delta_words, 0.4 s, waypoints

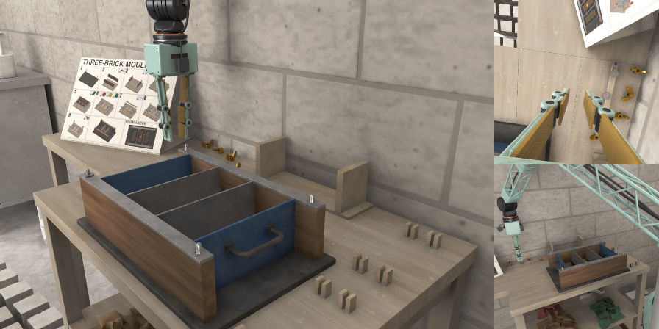R -206 343 1182, -1 100 -3, 75 3 66, 34. Base. Camera 448, -1 35 94, 100 2 0

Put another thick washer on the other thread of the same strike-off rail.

R right 36 down 42 away 108 tipaway 1 tipright 1 B500500500
